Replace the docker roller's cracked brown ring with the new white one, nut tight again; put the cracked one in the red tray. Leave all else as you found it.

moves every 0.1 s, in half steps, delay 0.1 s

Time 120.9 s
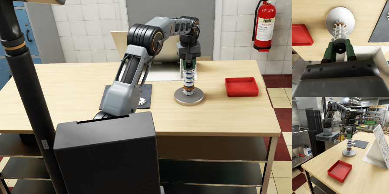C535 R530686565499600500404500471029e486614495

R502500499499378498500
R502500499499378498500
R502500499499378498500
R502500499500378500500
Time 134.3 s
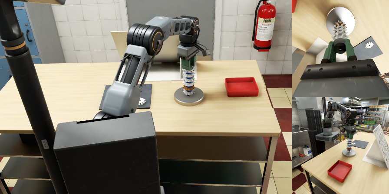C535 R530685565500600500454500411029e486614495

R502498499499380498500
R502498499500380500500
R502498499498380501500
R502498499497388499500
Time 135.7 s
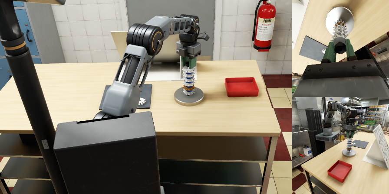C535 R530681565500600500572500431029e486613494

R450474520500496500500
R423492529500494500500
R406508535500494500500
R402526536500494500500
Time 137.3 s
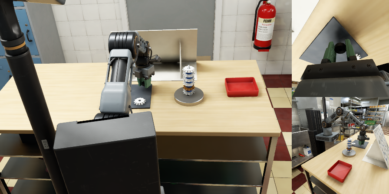C535 R477721585500600500580500440029e466628513

R500518500
R500508500
hold
hold
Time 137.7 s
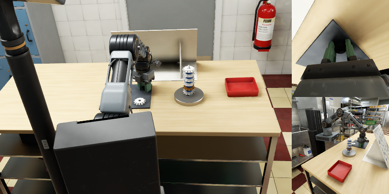C535 R477725585500600500580500440029e466629513

R500500500
hold
hold
R500502500
hold
R500504500
hold
hold
R500504500500500500515
R500504500500500500508
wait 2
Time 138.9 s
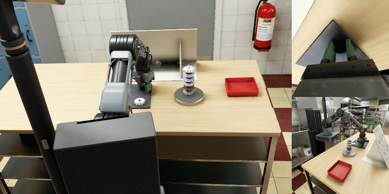C535 R478725585500600500580500440037e467629513

hold
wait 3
R500478500499500498531
R502452499501500497500
R515428495507504495500
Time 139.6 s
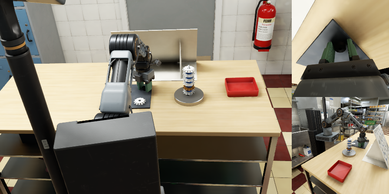C535 R478720585500600500580500440037e466627512

R532422488511508491500
R548420485520512485500
R560420482524514481500
R565420480523516479500
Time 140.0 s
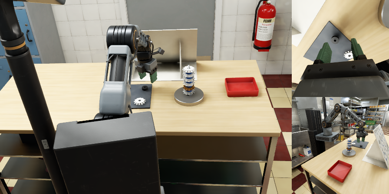C535 R485706583509599510576500435061e467618505

R565420480523516477500
R565418480523516477500
R565420478522516475500
R566426477522518475500
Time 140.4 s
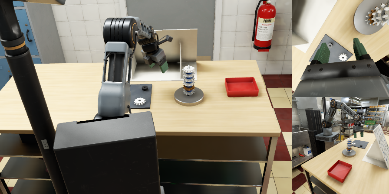C535 R500687578529592526567500426068e467604490

R565436478521518473500
R565448478521516473500
R567460479521516473500
R567474479518516472500
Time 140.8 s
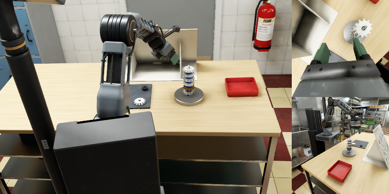C535 R512677574546582534559500419068e467600483

R565484478518516472500
R562492477516516471500
R560494478517516473500
R551498482512512477500
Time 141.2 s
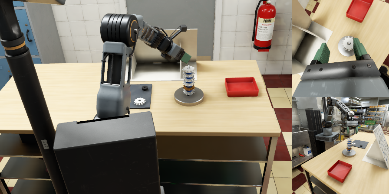C535 R527673568567565537548500412068e469598480

R536502488510508483500
R520512491504506489500
R507518497
R502516499
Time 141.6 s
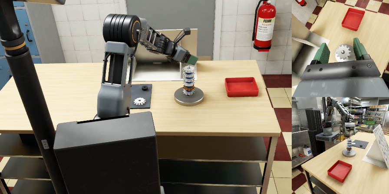C535 R533676567573558536544500410068e470599482

R500508500
R500504500
hold
R500502500
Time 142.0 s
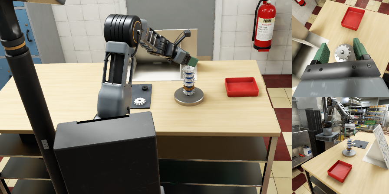C535 R533677567574558536544500410068e470600483

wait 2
R500526500
R500552500
R500564500
R500556500
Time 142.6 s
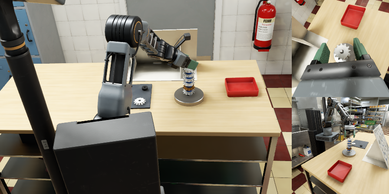C535 R533684566574558536544499410068e472602487

R500538500
R500522500
R500510500
hold
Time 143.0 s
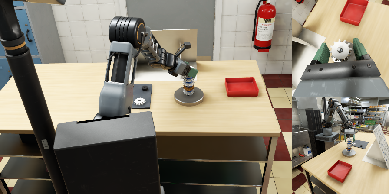C535 R533691566574558536544499410068e473605490

hold
R500500500
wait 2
R500500500502500499478
hold
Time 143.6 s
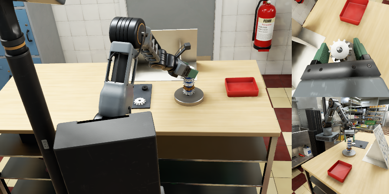C535 R533691566574557536544500410068e473605490

R500500500500500500500
hold
hold
hold
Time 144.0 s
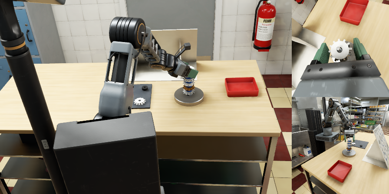C535 R533691566574557536544500410068e473605490

hold
hold
hold
hold
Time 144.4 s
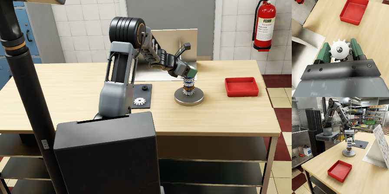C535 R533691566574557536544500410055e473605490

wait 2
R500474500
R500446500
R497416499
R492402501
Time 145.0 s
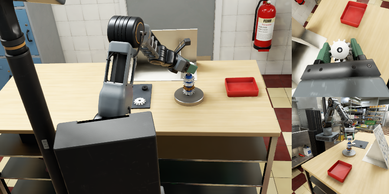C535 R533682566574557536544500410055e471601485

R473398508
R452404515
R437412521
R434418523
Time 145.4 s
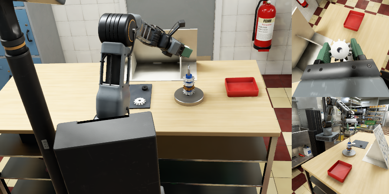C535 R524662569574557536544500410055e465596477

R431420522
R429420522
R429420522
R427422523
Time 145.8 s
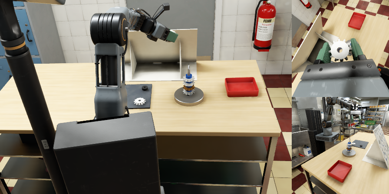C535 R509645574574557536544500410055e460594474

R424430525
R416444528
R409474531
R404506531
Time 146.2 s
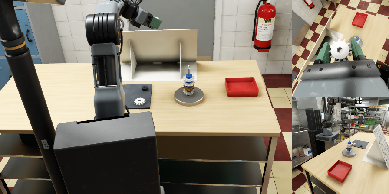C535 R492634579573558536544500410055e456595476

R414540529
R426568526
R440586522
R444594518
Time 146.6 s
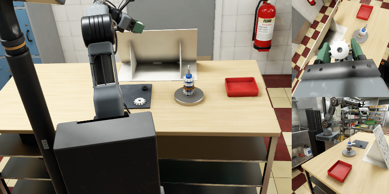C535 R475646585574557536544500410055e450599484

R448596516
R451596517
R451596517
R448596516
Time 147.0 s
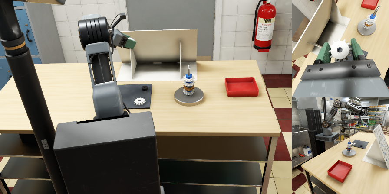C535 R465666588574557536544500410055e445606493

R448594516
R448596516
R450596515
R451594517
